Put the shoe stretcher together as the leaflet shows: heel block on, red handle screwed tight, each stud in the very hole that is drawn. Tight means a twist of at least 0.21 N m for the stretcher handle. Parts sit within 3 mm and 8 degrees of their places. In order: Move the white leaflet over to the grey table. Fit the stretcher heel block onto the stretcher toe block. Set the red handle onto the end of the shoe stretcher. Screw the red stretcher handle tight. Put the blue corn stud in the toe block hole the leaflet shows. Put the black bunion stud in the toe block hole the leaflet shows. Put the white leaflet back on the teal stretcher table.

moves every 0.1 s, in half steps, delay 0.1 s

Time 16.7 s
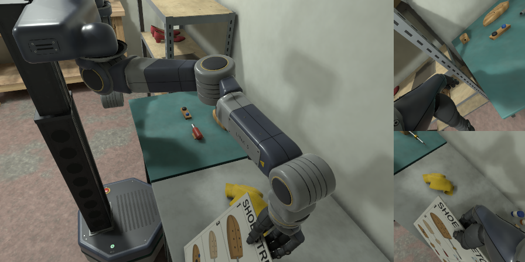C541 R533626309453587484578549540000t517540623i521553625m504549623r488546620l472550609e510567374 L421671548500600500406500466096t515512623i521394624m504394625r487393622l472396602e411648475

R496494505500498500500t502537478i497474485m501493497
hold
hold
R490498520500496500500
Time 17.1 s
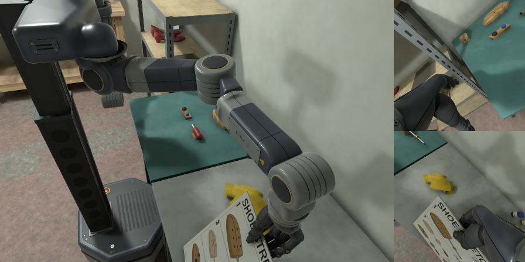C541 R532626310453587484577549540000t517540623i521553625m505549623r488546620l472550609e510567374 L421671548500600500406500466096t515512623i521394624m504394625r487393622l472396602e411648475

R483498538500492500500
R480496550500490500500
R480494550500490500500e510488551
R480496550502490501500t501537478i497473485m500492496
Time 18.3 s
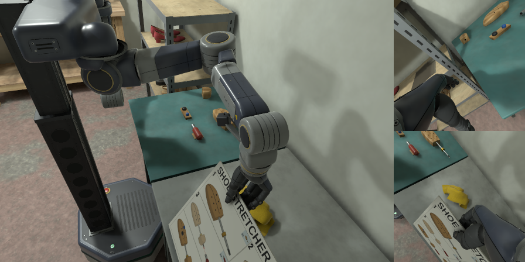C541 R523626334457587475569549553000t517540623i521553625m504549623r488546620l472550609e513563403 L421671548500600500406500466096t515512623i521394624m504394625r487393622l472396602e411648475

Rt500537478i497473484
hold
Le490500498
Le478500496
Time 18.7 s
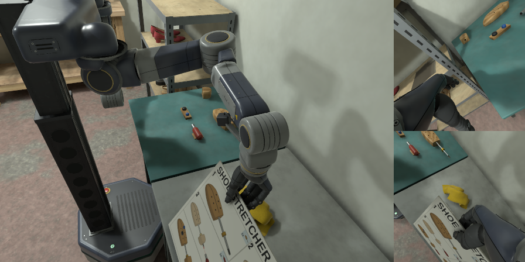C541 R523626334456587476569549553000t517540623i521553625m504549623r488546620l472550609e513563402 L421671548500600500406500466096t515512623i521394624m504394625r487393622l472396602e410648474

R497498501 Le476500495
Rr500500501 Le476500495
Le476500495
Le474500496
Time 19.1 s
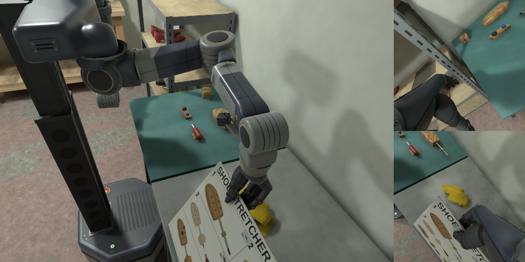C541 R523626334457587476569549553000t517540623i521553625m504549623r488546621l472550609e513563402 L421671548500600500406500466096t515512623i521394624m504394625r487393622l472396602e405648473

Le474498496
Le474498496
Rt499537478i497472484m501493496r500501500 Le474498496
Le471496497
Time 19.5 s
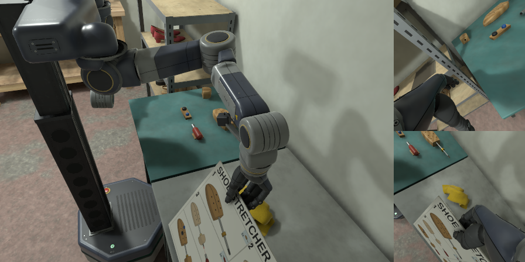C541 R523626334456587476569549553000t517540623i521553625m504549623r488547621l472550609e513563402 L421671548500600500406500466096t515512623i521394624m504394625r487393622l472396602e399647472

Rt499537479r500498498 Le469496496
Rr500496498 Le467494498
Le464494499
Le462492498
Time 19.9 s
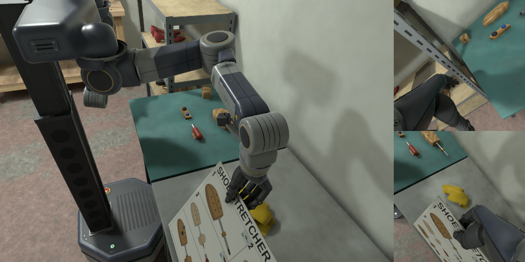C541 R523626334456587476569549553000t516540623i521553625m506550623r488546620l472550609e513563402 L422671548500600500406500466096t515512623i521394624m504394625r487393622l472396602e392646472

Rt499537478r501499500 Le458490498
Le454488501
L496500500e452488502
Le447484503
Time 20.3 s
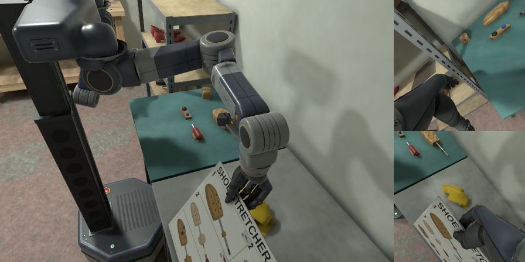C541 R523626334456587476569549553000t516540623i521553625m506550623r488546621l472550609e513563402 L421671548500600500406500466096t515512623i521394624m504394625r487393622l472396602e382644472

R497500501t498527487i498480490m499495498r500499499 L503500497t500496501i500504501m500505500r500505500l500503502e445480502
R497504501t499508497i499494497m500498499 L523500481e456478491
R498508499t500499500i500501500m500501500r500501500l500501500 L545502462i500505501m500505500r500505500l500503502e462476483
R498506499t500498500i500502500m501502500r500503500l500503500 L564500446t500495501m500501500r500503500l500503501e460472482
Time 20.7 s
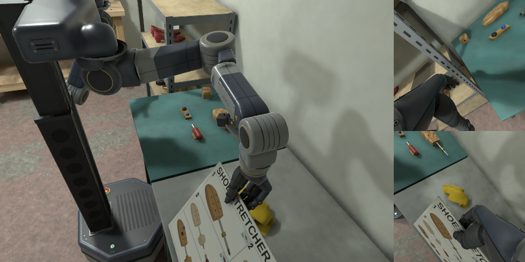C541 R523627334457587476569549553000t517539624i521554625m505550623r488546621l472550609e513564402 L427672544500600500406500466095t515508624i521399625m504399625r488398622l472399604e371639470

R501494503t500497500i500503500m501504500r500504500l500504500 L576500438t500488502i500506501m500502500
R512464509t499496500i500504500m501505500r500506500l500505500 L580500435t500495501i500502500
R524438516t499487500i500513500m500515501r500515501l500517500 L580500439500496500500t500491501i500504501m500503500
R536428527501502498500t499480500i500520500m499518501r500526501l501521500 L582498451501486503500t500505499i500498499m500501500
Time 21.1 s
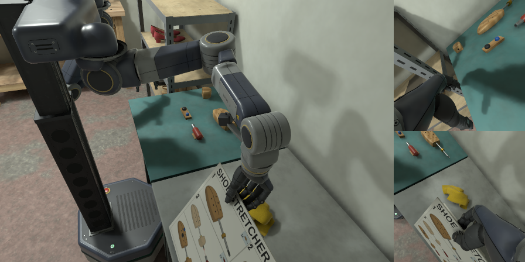C541 R526620336457587476569549553010t516533624i521560625m506557624r488553621l472557609e513561403 L445672530499600500406500465083t515500626i521403626m504400625r488400622l472401605e366636470

R545438539504504495500t499475501i500525500m498526502r500528501l501527501e490464513 L581494463501476503500
R547480551510508491500t499473500i500527500m499527501r500528501l499524499 L572490481503468503500t500507499
R545526559514510486500t499476500i500523500m499523502r500526499l499522496 L560492496504466506500
R541552559517512485500i500516500m499519500r499519499l501514496 L550492505504464506500
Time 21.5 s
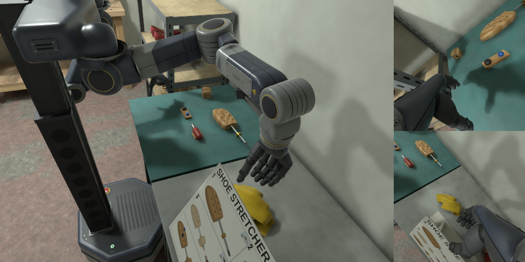C541 R537616347461591484574541553073t515503625i521592626m505589626r488588623l471589609e511557408 L461670525495600502417497445089t515505625i521401625m504401625r488400622l472401605e375643478

R537562558517512485500t500492500r499511499l501509497 L544490509502464505500
R536564555517512485500l501504498e500516522 L541490512502464505500
R535564557517512485500l500503499e500512517 L538490513504466506500
R534562556517512485500e500516517 L535490514504466506500
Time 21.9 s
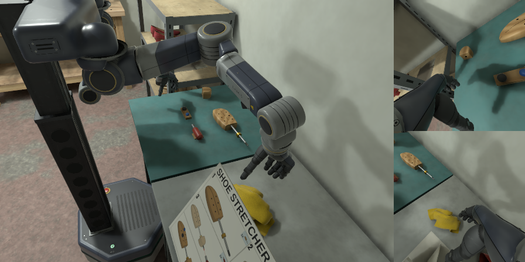C541 R545629358469595497582528550090t515494625i521600626m504599626r487599622l473597606e512561412 L470669527491600502433496426090t515506625i521401625m504401625r488400622l472401605e389650489

R535564557515512484500e500520515 L535490514504464506500
R535564557515512484500 L537490515504464506500
R535562557517512485500 L537490515502466505500
R534560554517512485500 L537490515502466505500
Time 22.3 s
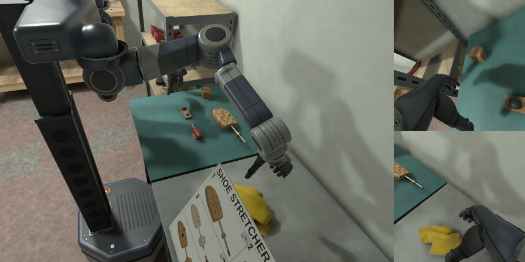C541 R554644372480597512589513545090t515495625i521600626m504599626r487599622l473598606e512566415 L478666530485599502456496410090t515506625i521401625m504401625r488400622l472401605e406652501

R530556549514510486500 L537490515504466506500
R520540536511508489500e500516504 L537490515504466506500
R512524524507506494500e501504498 L538490517502466505500
R504510510501502496500e500504500 L540490518502466505500e576478492
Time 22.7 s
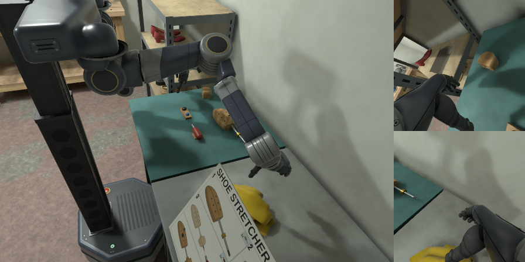C541 R561655382490597523592501539090t515495625i521600626m504599626r487599622l473598606e512570416 L487664533481598500481497402090t515506625i521401625m504401625r488400622l472401605e423648508

L543492517504466506500e578474460
L554496517504466506500e583466469
L566500524503468503500e589454492
L581508530501478503500e588446507
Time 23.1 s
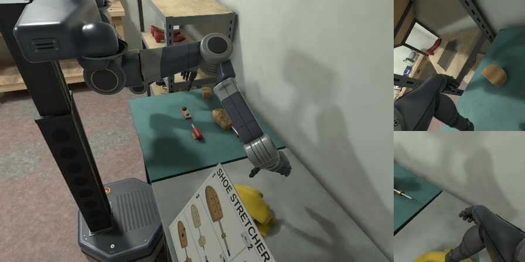C541 R562656382491597523592500538090t515495625i521600626m504599626r487599622l473598606e512570416 L498663537476597497509499400090t515506625i521401625m504401625r488400622l472401605e442640503

L587514535502488501500
L576516530
L558512523
L529506514
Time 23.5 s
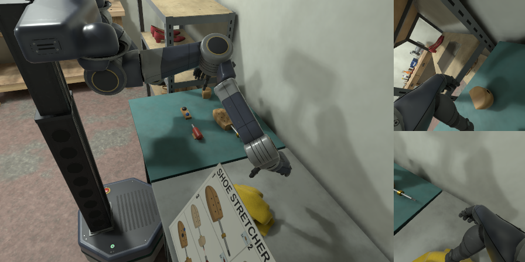C541 R562656382491597522592500538090t515495625i521600626m504599626r487599622l473598606e512570416 L518666544475597496517500401090t515506625i521401625m504401625r488400622l472401605e457628505

hold
hold
L497500501500500500500
R497498501
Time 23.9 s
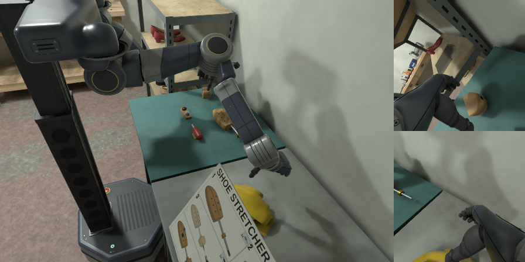C541 R561655382491597523592500538090t515495625i521600626m504599626r487599622l473598606e512570416 L519667545476597496517500401090t515506625i521401625m504401625r488400622l472401605e458627506

hold
hold
hold
L495500502
hold
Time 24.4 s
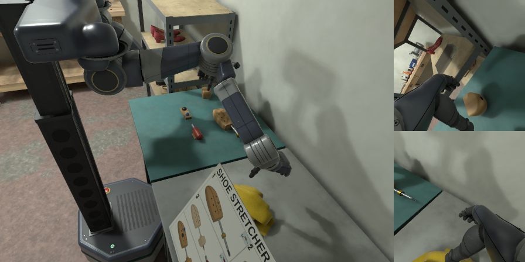C541 R561655382491597522592500538090t515495625i521600626m504599626r487599622l473598606e512570416 L519667545475597496517500401090t515506625i521401625m504401625r488400622l472401605e458627506

L497498503
hold
hold
hold
L491518494500512500500t500493500i500510500m500508500r500508500l501521505
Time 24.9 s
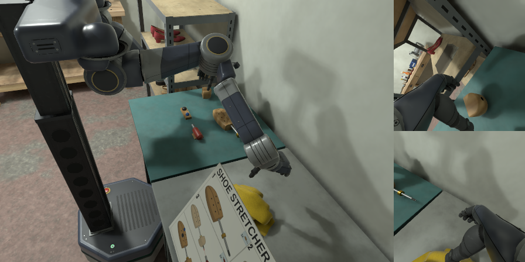C541 R562655382491597522592500538090t515495625i521600626m504599626r487599622l473598606e512570416 L519667545476597496517500401090t515506625i521401625m504401625r488400622l472401605e458627506

L487536490500524500500t500489500i500513500m500512500r500512500l501524505
L488544493500518500500t500489500i500513500m500512500r500512500
L494542500t500491499i500513500m500512500r500512500l500506500
L497542501t500490499i500513500m500512500r500512500l500502500
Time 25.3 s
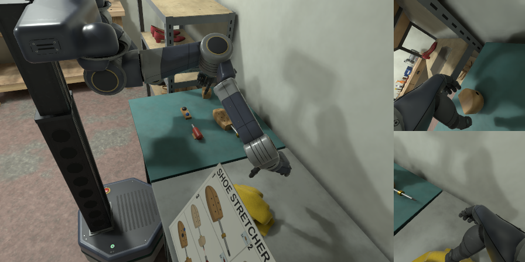C541 R561655382491597522592500538090t515495625i521600626m504599626r487599622l473598606e512570416 L517677544475597499505500400060t515492624i521419625m504416625r488415622l473424609e453632505

L497536501t500490500i500511500m500512500r500512500
L498520499t500488500i500499500m500505500r500505500
Lt500501500i500498500m500505500r500505500
Lt501483498i500509499m500504499r500504500l500501500
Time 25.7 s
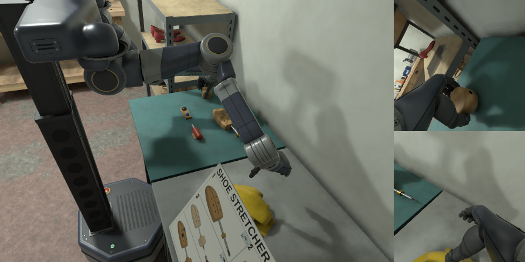C541 R561655382491597523592500538090t515495625i521600626m504599626r487599622l473598606e512570416 L517681544475597499505500400053t515489624i521420625m504423626r488425622l473425609e453632505

Lt503467493i499521496m500510497
Lt504453485i499526494m500513496
hold
Lt505453484i500528493m501516496r500503500l500503500
Lt505455485
Lt504458487i500527494m501516496
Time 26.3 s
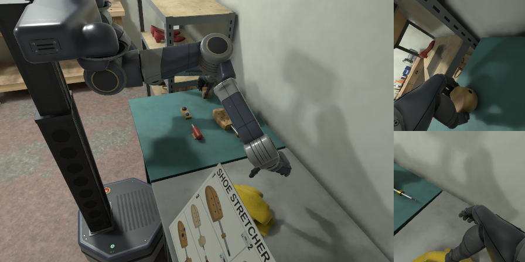C541 R562655382491597523592500538090t515495625i521600626m504599626r487599622l473598606e512570416 L517681544475597499505500400048t515486624i521422625m504423626r488429622l472427609e453633505

Lt503463489i499524495m500515496
Lt503467492i499521496m500513497
Lt502471494i499519497m500512497
L497496501t502475495i500517497m500511497
L497468501t502477495i500516497m500510497
L497436497500502500500t502477496m500510498
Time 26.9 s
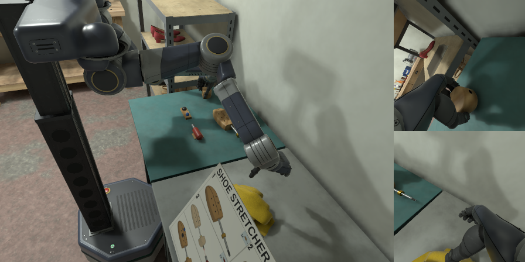C541 R562655382491597522592500538090t515495625i521600626m504599626r487599622l473598606e512570416 L517678544475597499505500400049t515487624i521422626m504423625r488430622l472428609e453632505

L503426471501512498500t502474495i499517497
L508436441500524500500t503467492i499520496m500512497
L513462419500532500500t503464491i499521496
L517488408500534500500t503463491m501512497
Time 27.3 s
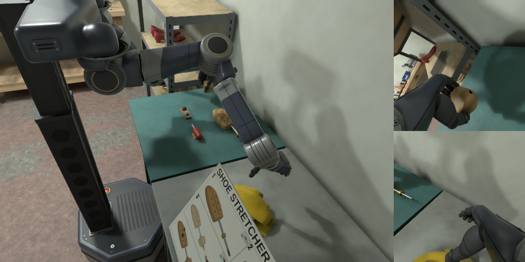C541 R561655382491597522592500538090t515495625i521600626m504599626r487599622l473598606e512570416 L519665532476597503489500401049t515487624i520422626m503424626r488430622l472428609e452634501

L519498404500536500500i500522495
L516498405498536499500
L516498405498536499500t503465491i500521495
L516498405500538500500t502467492i499520496
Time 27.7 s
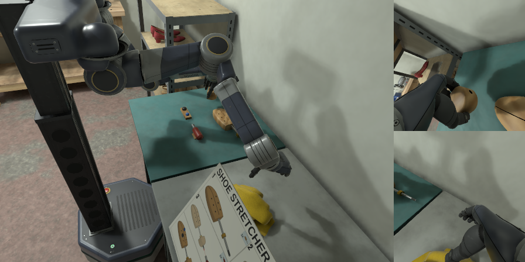C541 R562655382491597522592500538090t515495625i521600626m504599626r487599622l473598606e512570416 L523665514477597509466500406049t515486624i521422626m504423626r488430622l472428609e450636495

L516498405500538500500t502469493m500512497
L516498405498536499500i499519496m500511497
L516498405498536499500t502470493
L516498405500536500500
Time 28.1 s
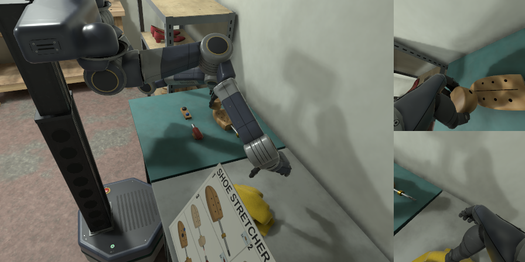C541 R562655382491597523592500538090t515495625i521600626m504599626r487599622l473598606e512570416 L527665492480597515440500420049t515487624i521422626m504423626r488430622l472428609e449635489

L516498405500536500500
L516498405498538499500
L514498405498538499500
L515498407499536497500
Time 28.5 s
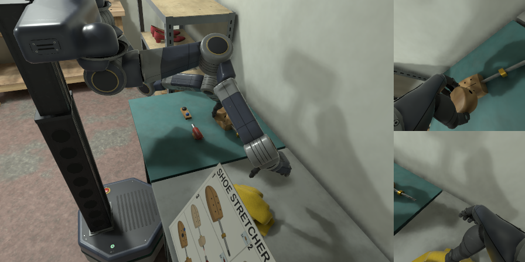C541 R562655382491597522592500538090t515495625i521600626m504599626r487599622l473598606e512570416 L532665468486597521418500443049t515487624i521422626m504423626r488430622l472428609e451633482

L513510417499532497500
L509522433498526499500
L505532459498516499500
L500536483500508500500
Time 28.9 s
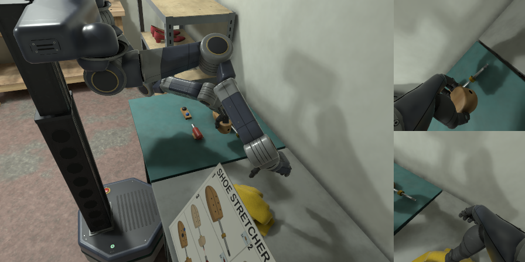C541 R562655382491597523592500538090t515495625i521600626m504599626r487599622l473598606e512570416 L535670453491597523408500461049t515487624i521422626m504423626r488430622l472428609e452631478

L497536497
L497534501
L497532503
L497530503
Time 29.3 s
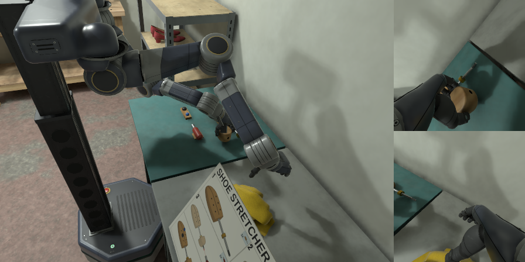C541 R562655382491597522592500538090t515495625i521600626m504599626r487599622l473598606e512570416 L535678453491597523408500462049t515487624i521422626m504423626r488430622l472428609e451631478

L497518501
hold
hold
hold
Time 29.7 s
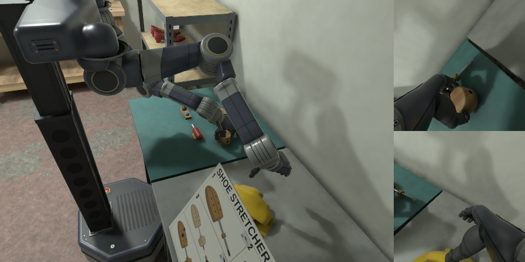C541 R562655382491597523592500538090t515495625i521600626m504599626r487599622l473598606e512570416 L535680452491597523408500462049t515487624i521422626m504423626r488430622l472428609e451632477

Lt501477496i500514498m500508498
Lt500492499i500505499m500503499
Lt500501500i500499500m500499500r500499500l500499500
Lt500502500i500498500m500498500r500497500l500497500
Lt500503500i500497500m500497500r500496500l500496500
Lt500503500i500496500m500496500r500495500l500495500
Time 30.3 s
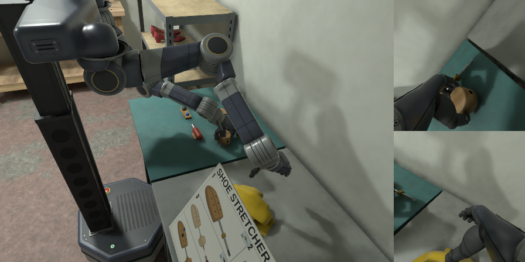C541 R562655382491597523592500538090t515495625i521600626m504599626r487599622l473598606e512570416 L535680453491597523408500462054t515489624i521420626m504421626r488429622l472427609e451632478

Lt500510500i500489500m500489500r500485500l500483499
Lt500515500i500482500m500482500r500482501l500477496
Lt500520498i500481499m500476499r500471500l500476493
Lr500478499
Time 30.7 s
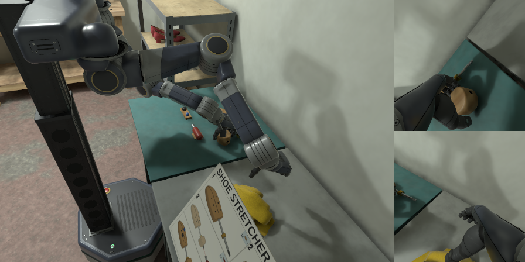C541 R562655382491597523592500538090t515495625i521600626m504599626r487599622l473598606e512570416 L535680453491597523408500462087t515504624i521402626m504403626r488408623l472403606e451632478

Li500492498l500492496
Lm500497500r500495499
hold
Li501497499
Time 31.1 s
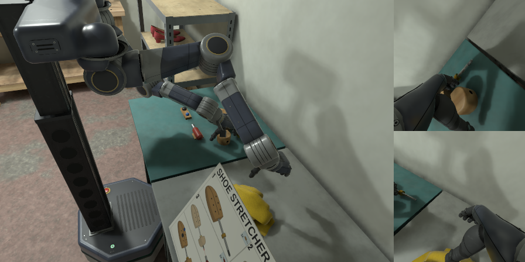C541 R562655382491597523592500538090t515495625i521600626m504599626r487599622l473598606e512570416 L535680453491597523408500462096t515512623i521395624m504393625r487393621l472396602e451632478

hold
hold
hold
hold
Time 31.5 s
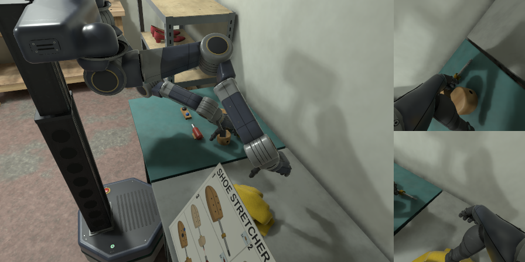C541 R562655382491597523592500538090t515495625i521600626m504599626r487599622l473598606e512570416 L535680453491597523408500462096t515513623i521394624m504393625r487393621l472396602e451632478

Li500500499
Li500501500
Li500503501
Li500504502
Li500501501
Li500498500
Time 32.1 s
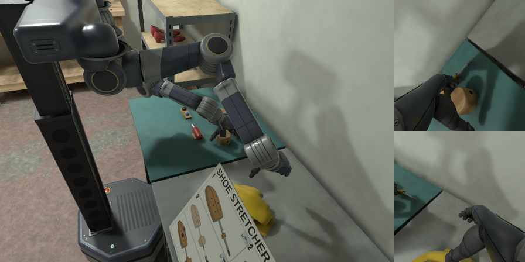C541 R562655382491597523592500538090t515495625i521600626m504599626r487599622l473598606e512570416 L535680453491597523408500462096t515513623i521397625m504393625r487393621l472396602e451632478

hold
hold
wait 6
L499494502
L499466502
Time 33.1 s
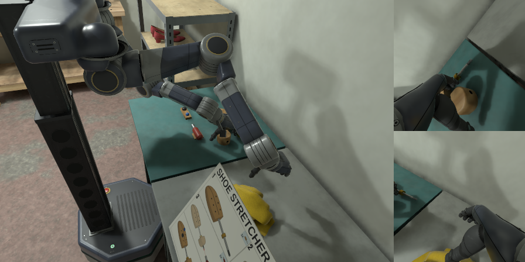C541 R562655382491597523592500538090t515495625i521600626m504599626r487599622l473598606e512570416 L535680453491597523408500462096t515513623i521394624m504393625r487393621l472396602e451631478

R496498505 L499434508498500499500
R491500518 L499422530491500496500
R483504536 L499430558485500494500
R475506563 L500462588478500491500
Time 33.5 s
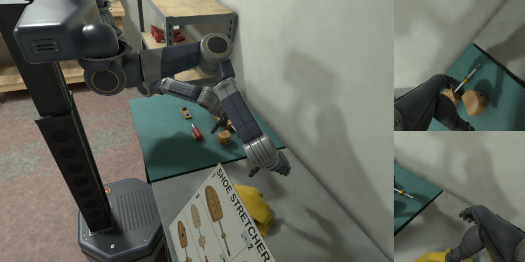C541 R561656385491597523592500538090t515495625i521600626m504599626r487599622l473598606e511570420 L536667457493598518408500462096t515513623i521395624m504393625r487393621l472396602e450634482

R469510583e476486561 L498492609472500489500
R465512589e470484565 L497506615470502488500
R463512589e469492563 L496506613470502488500
R465512589502500501500e465492561 L496506613470500488500
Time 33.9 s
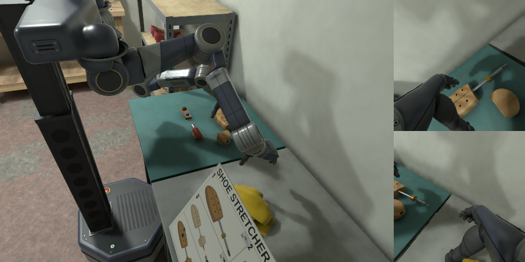C541 R554659403491597522592500538090t515495625i521600626m504599626r487599622l473598606e504567435 L536665480501600497407500463096t515513623i521395624m504393625r487393621l472396602e439642495

R465514589e459490561 L498508607471500486500
R465514589e449502568 L498508585477500489500
R465512589e441516573 L498504559483500493500
R465514589e436514569 L496500531
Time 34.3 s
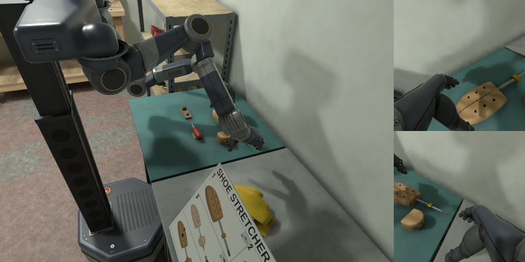C541 R547662423491597523592500538090t515495625i521600626m504599626r487599622l473598606e493567450 L537666500509597478407500463096t515513623i521395624m504393625r487393621l472396602e434645500

R463514589e429516566 L497500507498500499500
R465512583e430514556
R471512574e437514544
R479508554e451514532
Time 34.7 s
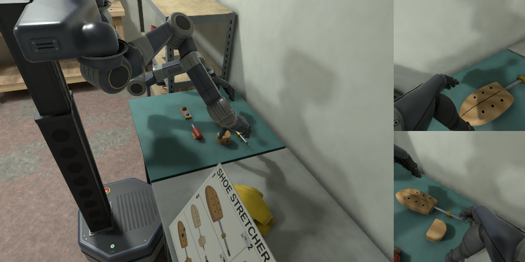C541 R538665444491597523592500538090t515495625i521600626m504599626r487599622l473598606e478570462 L536667502510596475407500463096t515513623i521395624m504393625r487393621l472396602e433645500

R487504532e466514521
R493502512e483508510
Re494504504
hold
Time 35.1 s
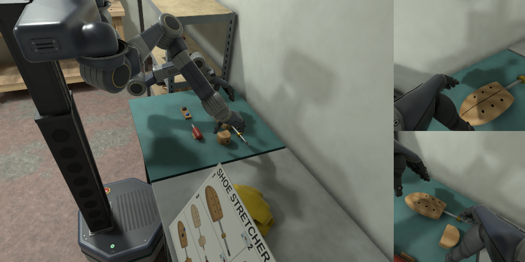C541 R537666448491597523592500538090t515495625i521600626m504599626r487599622l473598606e473572465 L537667502510596475407500463096t515513623i521395624m504393625r487393621l472396602e433645500

hold
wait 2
R501500498
L499500497
R499500497
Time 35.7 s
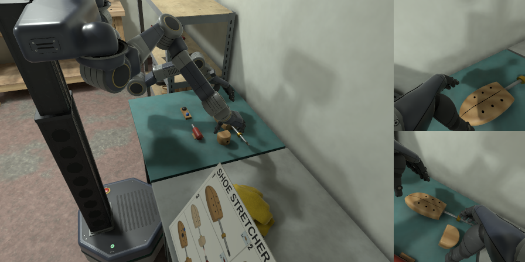C541 R537666448491597523592500538090t515495625i521600626m504599626r487599622l473598606e473573465 L537667502510596475407500463096t515513623i521395624m504393625r487393621l472396602e433645500

hold
hold
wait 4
R494512509500496500500t500505500i500495500m500495500r500494500l500495502
R491526518500492500500t500511500i500489500m500489500r500488500l500489504
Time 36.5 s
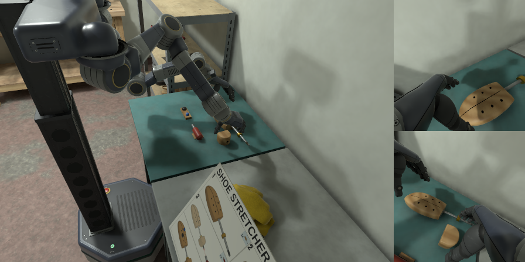C541 R537667449490597523592500539088t515495625i521598626m504599626r487598622l473597606e473574465 L537667502510596475407500463096t515513623i521395624m504393625r487393621l472396602e433645500

R492534516500492500500m500489500r500488500l500488503
R496534511t500509499i500491499m500488499r500488500l500487501
R497534503t500509500i500491500m500488500r500488500l499493499
R497532501t500510500i500489500m500488500r500488500e491546501 L498498499
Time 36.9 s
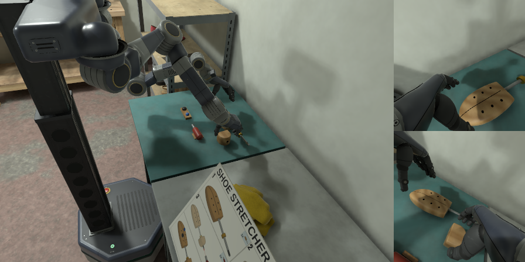C541 R536674452489597522590500543065t515507624i521587625m504586625r487585622l473580611e473580465 L537667502510596475407500463096t515513623i521395624m504393625r487393621l472396602e433645500

R498528499t500511500i500489500m500495500r500495500l499501499
R498524499t500503500i500495500m500499500r500496500l500499500
R497514497t500506499i500497499m500497499r500497500l500497500
Rt501524496i499488498m500492498
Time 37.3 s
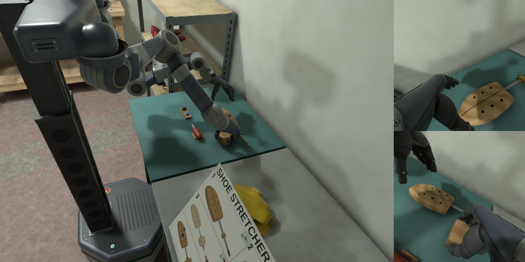C541 R536680452489597523590500543052t515512625i521579626m504580625r487576622l472578609e472587465 L537667502510596475407500463096t515513623i521395624m504393625r487393621l472396602e433645500

R498500499t503540489i499478495m501487497
R498500499t504545485i499475494m501485496
Rt504545484i499473493m501483496r500499500l500499500
Rt503543485r500497500l500497500
Rt503540487i499474494
